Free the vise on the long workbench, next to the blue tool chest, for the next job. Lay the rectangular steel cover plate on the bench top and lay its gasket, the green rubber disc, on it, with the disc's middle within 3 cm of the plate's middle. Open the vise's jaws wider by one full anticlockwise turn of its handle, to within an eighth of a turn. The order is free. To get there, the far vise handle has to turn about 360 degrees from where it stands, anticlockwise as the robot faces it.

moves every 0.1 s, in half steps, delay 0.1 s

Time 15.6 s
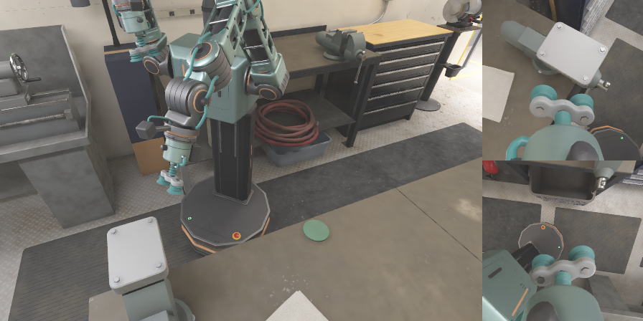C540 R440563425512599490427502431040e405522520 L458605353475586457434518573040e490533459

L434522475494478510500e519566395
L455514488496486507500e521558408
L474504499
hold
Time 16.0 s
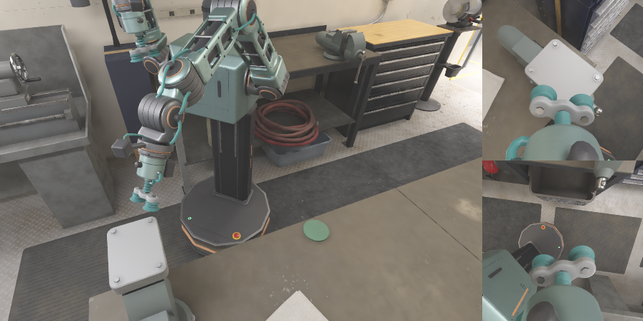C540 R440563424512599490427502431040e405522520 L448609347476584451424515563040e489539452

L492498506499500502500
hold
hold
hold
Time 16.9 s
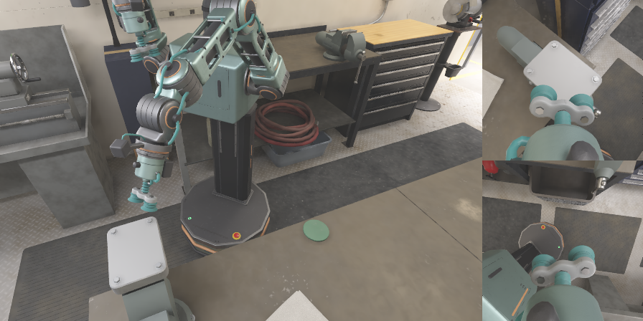C540 R441563425512599490427502431040e404522520 L447609347476583450423515562040e488539451

hold
L492500506
L490506502506502500500
L489514498511502496500
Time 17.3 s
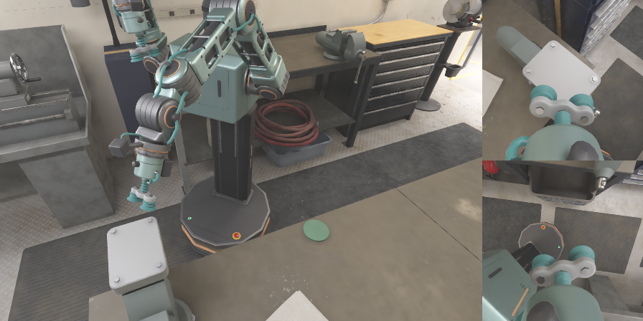C540 R441563425512599490427502431040e405522520 L447609347476583450423515562040e488539452

L487526491518506494500e535578388
L483536486526508491500e534600374
L484544481530508489500e525626366
L488560490536508486500
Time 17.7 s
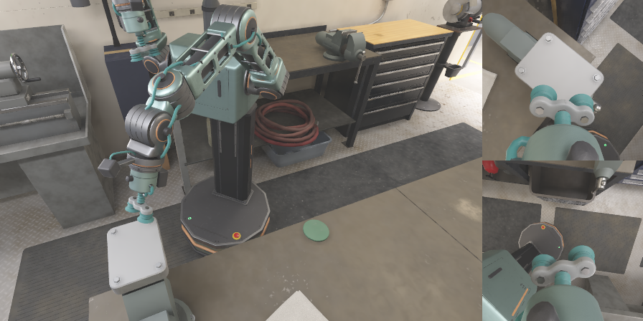C540 R440563425512599490427502431040e405522520 L445614345479590462426511567040e489546443

L493574502537510487500
L497576510535508487460
L499572523523506491500
L501570533
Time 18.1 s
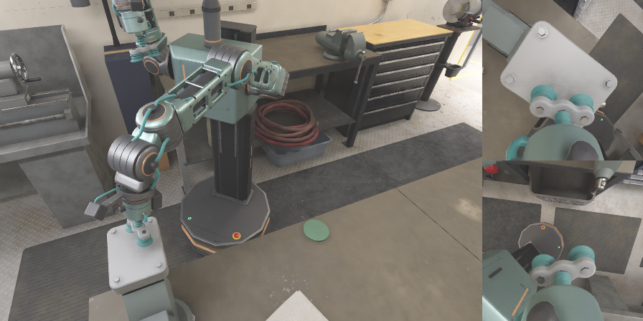C540 R441563424512599490427502431040e405522520 L443625339486598485431501572040e486563429

L501564535511502496500
L500560534
L498558533512502495500
L500558534
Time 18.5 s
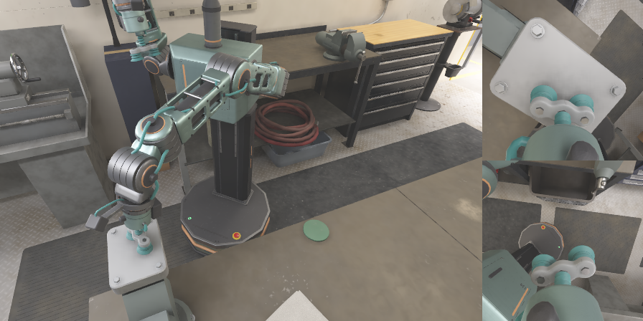C540 R441562425512599490427502431040e405522520 L442630338486598486431500573000e485569427

hold
L504548538
R492540519
hold
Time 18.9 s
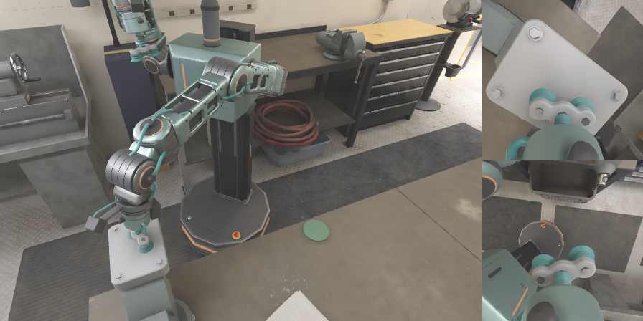C540 R439564428511599492427503431040e405522518 L441631340487598488432500573000e484572425

R505524485 L508544507
R514510462 L514530483504500501500
R530512449502500501500 L526514467
R546510437500500503500 L545490451503500503500
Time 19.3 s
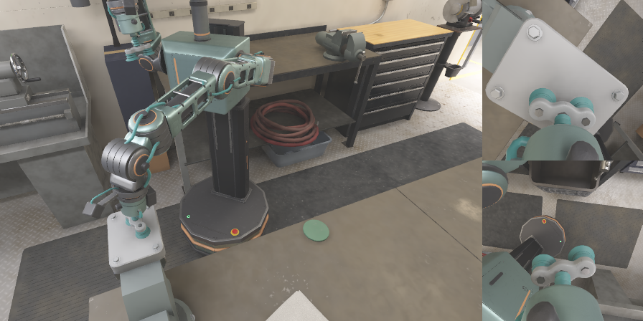C540 R433566436512599494427505432040e414527508 L437631349489599490432500573000e487582420

R558508426 L560468436
R550502435500502503500 L566460438498498509500
R527486460496502502500 L555446460495498509500
R493462484490502497500 L520438486492500506500
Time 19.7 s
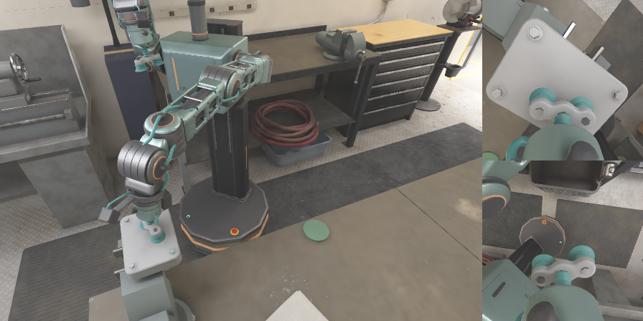C540 R442570426510599497428505431040e423534498 L450628342488599491431498572000e493587416

R470464511491502495500 L484438510492502503500
R459474536494502495500 L464446527492502501500
R459474551493502496500 L460446540
R462478562 L468444549490500499500
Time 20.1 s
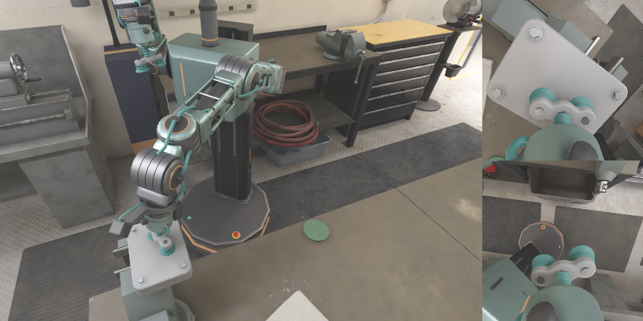C540 R444566417510599493427503432040e414527508 L454626334485599491431496573000e493571422

R464480569494500495500
hold
R467506551 L482462543
R481534528 L498496527
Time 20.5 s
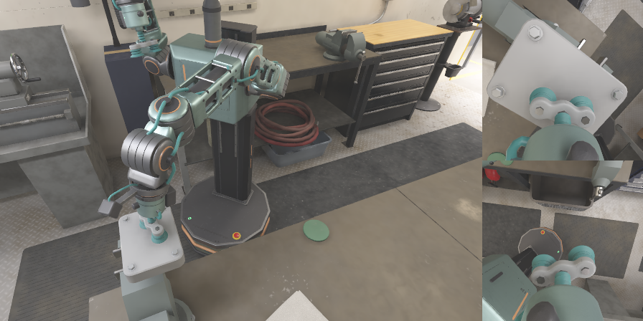C540 R441558423514598485427500432040e405522519 L451618339486598485431501572000e490561429

L525514511503498503500
L556508487499494504500
L598510478498488506500
R548514447 L631520473500484506500
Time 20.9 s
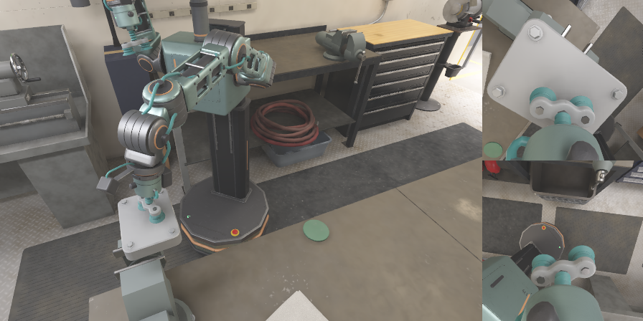C540 R433562433514598489427503432040e412526510 L450616348489598485430503571000e495565425

R558514429503500505500 L652522461502484507500
L649524462502482507500e555394555
R531506445 L632516481500482506500e551386570
L603494512497484503500e543382579
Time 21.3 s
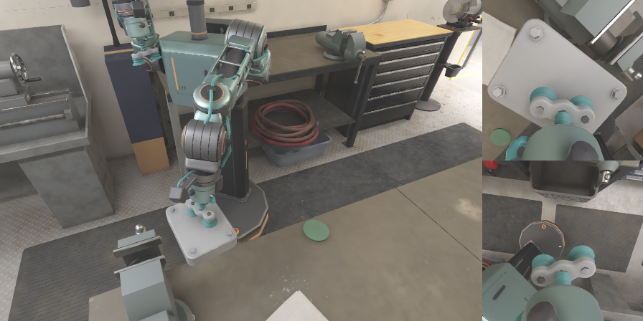C540 R442567426511599493428503431040e423534498 L480622346488598485421500561000e512562421

L580480539494484500500e540388582
R462478538 L565472559493484499500e542406573
R460480553494500498500 L564472573493484496500e547434556
L567474579493484496500e551464536
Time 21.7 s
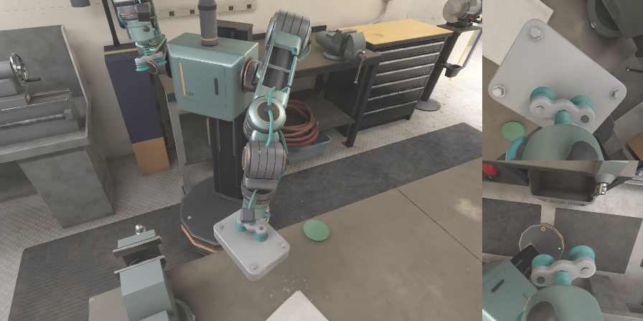C540 R445565417511599492427503432040e415528506 L503629344489598486415498552000e524549430

L570480584491484498500e556490514
R460486565 L571490577491484498500e560518491
L574502564494484498500e560538470
L584520543496482499500e562552458
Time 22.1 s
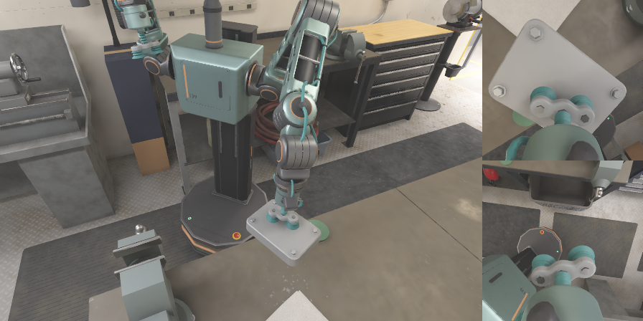C540 R442558422513598485427499431040e406522519 L524633355493598482409500541000e535539442

L597536525497482500500e563558454
L611550509499482502500e561556460
R524514466 L625562496500482503500e558546473
L634574486500482503500e553530493
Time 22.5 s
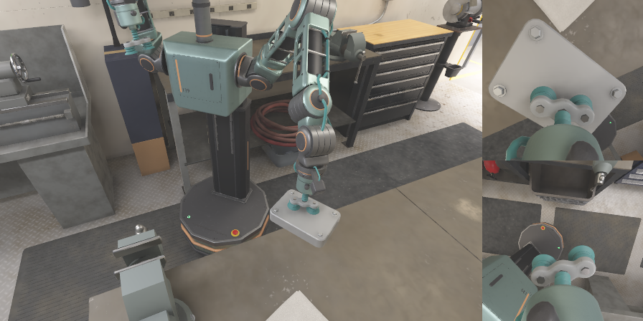C540 R436561431513598488427501431040e411525512 L537636365496598480405502531000e548545439

R550518435 L641584474502482504500e549510516
L642592464502482504500e542486536
L630582472502482504500e537462553
L619544475494482500500e529448559
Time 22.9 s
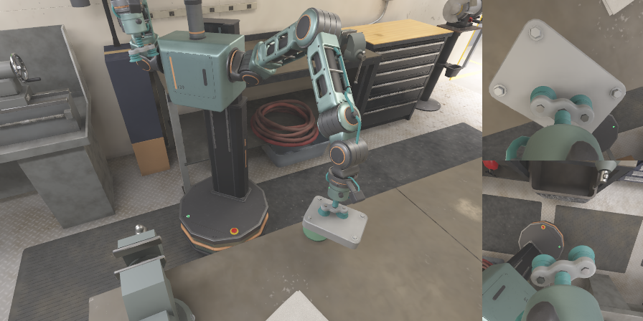C540 R440567428512599492428503431040e423533498 L563652371496598483402499518000e562562432

R491462495 L605516495491482495500e524446555
L584502516491484492500
L549502542493490496500
R453482555 L538504554493494496500
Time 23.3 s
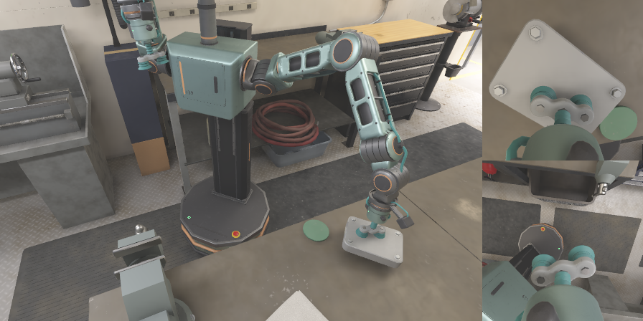C540 R446565418510599492427502432040e418529504 L590667366498599483400499505000e571564437

L521502555
L501494551
L486496541
R466510539 L484504528
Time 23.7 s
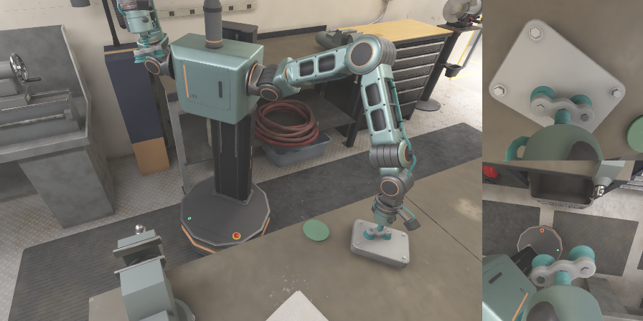C540 R444560421512598487427499431040e407523517 L597673371499598482400499502000e576560443

R480534523 L487506510
L498518493496500499530
L510524479498500499500
hold
